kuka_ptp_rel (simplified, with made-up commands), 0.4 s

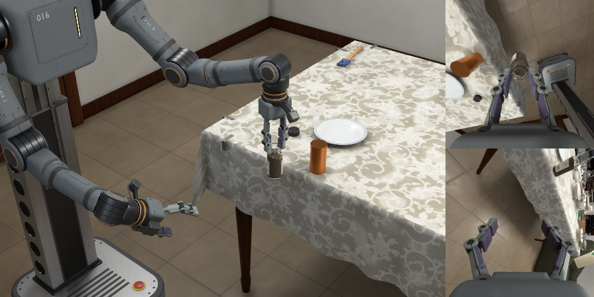R joints 20 -2 70 50 -82 35, 553 -18 76, 12 78 -61, 57 44 69, 87. L joints 39 13 70 11 -109 -23, 591 316 158, 0 0 -100, -32 -95 0, 33. Torso joints 756. Camera 1486 -843 1088, -58 61 -54, 74 67 -4

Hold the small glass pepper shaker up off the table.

R: PTP_REL {A1 -0.37, A2 -0.48, A3 -3.58, A4 10.43, A5 5.18, A6 7.26}
R: GRIP(83.2)
L: PTP_REL {A1 3.84, A2 -9.64, A3 -6.10, A4 -7.80, A5 2.73, A6 -0.72}
L: GRIP(23.1)
